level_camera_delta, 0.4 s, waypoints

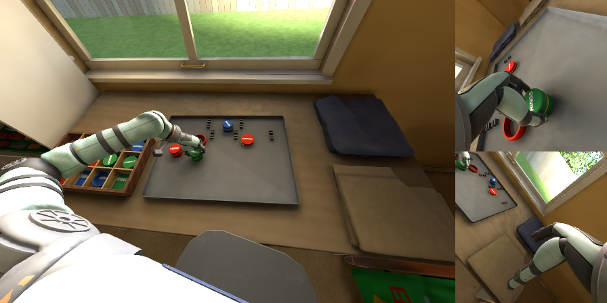R 414 206 9, 0 100 -1, -7 1 100, 81, tips 13 -10 103, 18 89 104, 3 90 105. L -157 516 338, 0 100 0, -99 0 -16, 29, tips 13 -10 104, 13 -66 105, 5 -36 60. Camera 548, -5 83 55, 100 6 0

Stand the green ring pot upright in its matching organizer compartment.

R500500500500500500500 L499477500500500500485t501487499i501512498m500500495
